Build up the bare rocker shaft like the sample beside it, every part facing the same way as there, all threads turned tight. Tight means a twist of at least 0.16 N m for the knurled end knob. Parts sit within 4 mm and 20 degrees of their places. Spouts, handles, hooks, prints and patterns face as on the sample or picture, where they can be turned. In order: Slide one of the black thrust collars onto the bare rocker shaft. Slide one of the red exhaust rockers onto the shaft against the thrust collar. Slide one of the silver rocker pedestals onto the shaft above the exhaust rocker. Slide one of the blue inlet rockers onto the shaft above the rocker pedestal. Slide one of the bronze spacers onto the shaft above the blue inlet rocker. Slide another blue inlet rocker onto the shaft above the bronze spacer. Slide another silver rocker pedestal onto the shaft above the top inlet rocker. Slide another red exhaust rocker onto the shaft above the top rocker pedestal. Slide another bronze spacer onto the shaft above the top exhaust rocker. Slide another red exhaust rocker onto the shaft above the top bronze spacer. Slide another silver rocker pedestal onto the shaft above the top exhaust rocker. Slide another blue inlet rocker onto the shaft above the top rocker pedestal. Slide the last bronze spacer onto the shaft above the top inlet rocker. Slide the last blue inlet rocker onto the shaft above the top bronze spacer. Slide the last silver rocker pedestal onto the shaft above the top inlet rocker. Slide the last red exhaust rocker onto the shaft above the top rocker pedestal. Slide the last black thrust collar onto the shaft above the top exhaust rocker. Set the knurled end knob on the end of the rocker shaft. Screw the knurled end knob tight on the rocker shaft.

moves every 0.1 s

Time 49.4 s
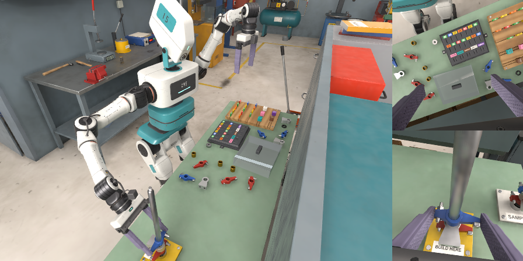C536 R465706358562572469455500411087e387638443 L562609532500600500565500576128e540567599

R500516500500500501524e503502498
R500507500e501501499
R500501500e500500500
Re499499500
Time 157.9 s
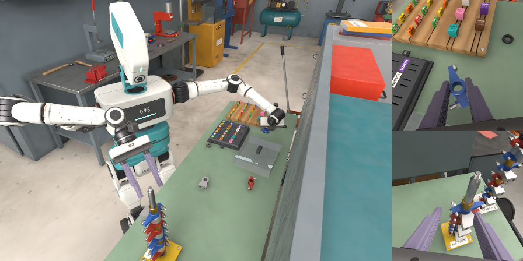C536 R463653373544572447424500436062e360592399 L610711541508579561599499489030e554636549

R520521534502476501500e498511493 L499472451490520502500
R525528535502473501500e503514489 L498473450490521503500
R526530537501472502500 L495473449490521504500
R526531538501471502500 L494473448490522505500
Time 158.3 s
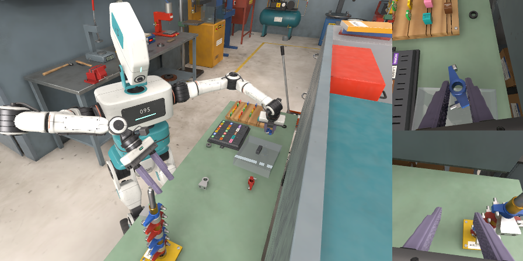C536 R474664389559575469455499411062e361597395 L608699519520587544591500458030e553634551

R526531538501471501500 L493474448491522505500
R525530537501471501500e519515488 L490475449492523506500
R524530537501471501500e525514490 L488475449492523506500
R524530537501472502500 L486475449492523506500
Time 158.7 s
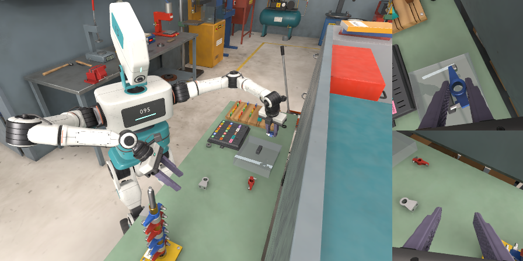C536 R485678405565576498497500400062e370603390 L603687496525594525571500429030e554631548

R523531538500472502500 L483476449494524507500
R522530538500471501500 L480477450495525507500
R521530537500471501500 L478478451495525507500
R521530536499471501500 L475480452496526507500
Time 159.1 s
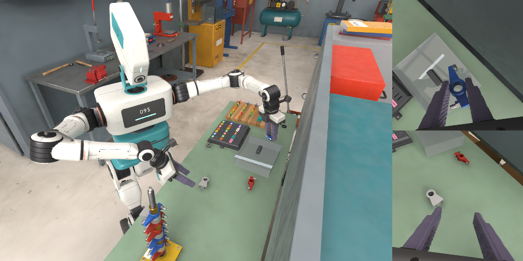C536 R495691421557578524539501408062e385615385 L594678475521597509539500408030e555626540

R521531536499471501500 L471482453498527507500
R520531536499471501500 L468484455498527506500
R520530535498471501500 L465486457499526505500e500488476
R520529535498471500500 L463487459499527504500e499487475
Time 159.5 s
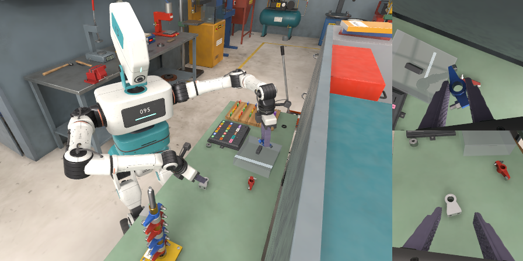C536 R504705437540580545574501433062e404632385 L579671455514599500499500400030e556621529

R518528532498474500500 L462487461500527503500e498489475
R515525527498477500500 L461487462500527501500e497490474
R511518520499483500500 L460486462499527499500e496489473
R507512513499489500500 L460484462499526498500e494489473
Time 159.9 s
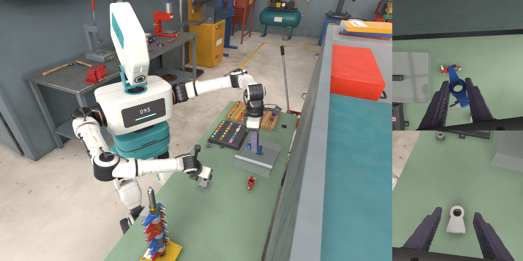C536 R510714448524581554591501459062e421644394 L562665439513599495459500409030e555616517

R504505506499495499500 L460483463498526498500e493489473
L461483463497526497500e492489474
L461482463496526496500e491489475
R500500499500500500500 L461481463495526496500e490489476
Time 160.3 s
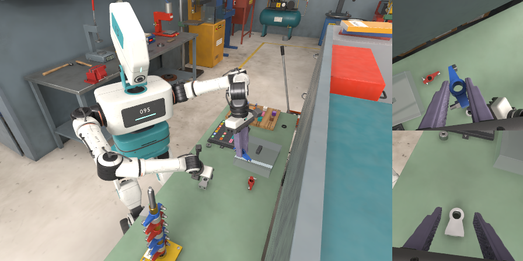C536 R510715449523581554592500461062e423645396 L545658422514598485427500432030e551611505

L460480463494526496500
R500500500 L460480463493526496500
L460479463492526496500
L460478463491526497500
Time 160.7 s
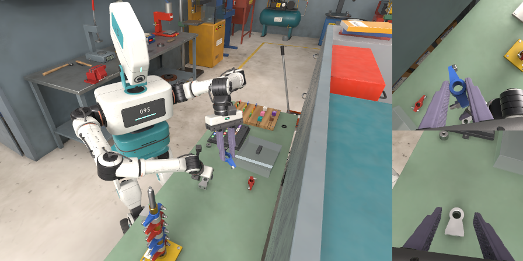C536 R510715449522581554592500462062e423645396 L527649406511595470406500466030e546608495

L459478464490526497500
L458477464489525498500
L458476464488525500500
L458476464488525501500
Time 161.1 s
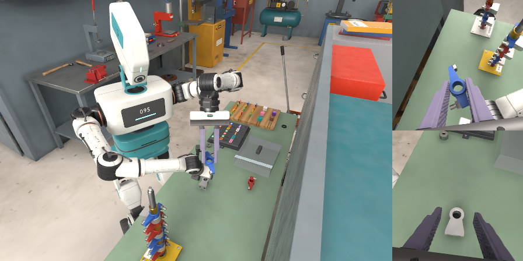C536 R510715449522581554592500462062e423645396 L508639391498588453400500504030e541606487

L457476465488525501500
L455476466488525502500e487502481
L455477467488525504500
L455478466489524504500
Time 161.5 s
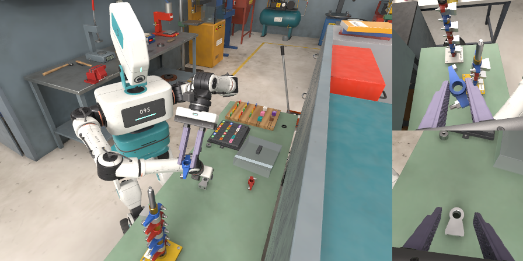C536 R510715449522581554592500462062e423645396 L489629376474579444409499541030e535608477

L454484466491522504500
L454491466493520504500
L458497469495516503500
L464502473497512501500
